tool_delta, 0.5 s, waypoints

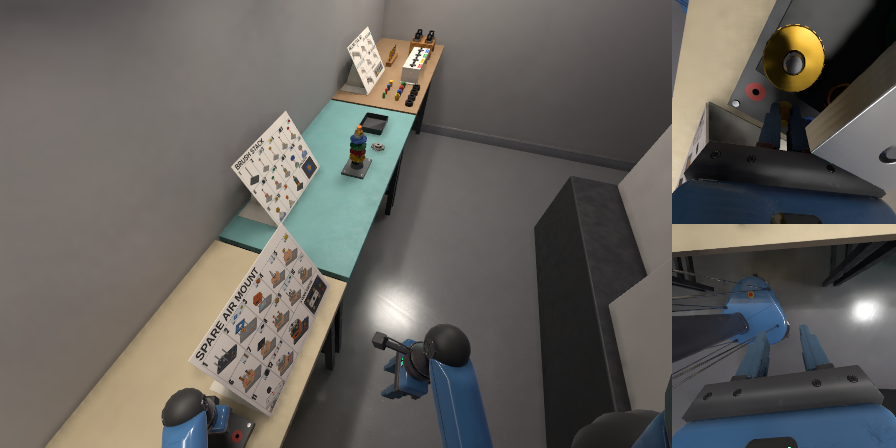R 121 752 209, -31 95 2, 20 5 98, 44. L -286 904 147, 0 100 4, -100 1 -6, 14. Base. Camera 1765, 0 74 67, 100 0 0

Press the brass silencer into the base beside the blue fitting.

R500501500 L502499505500499500486 B500500500
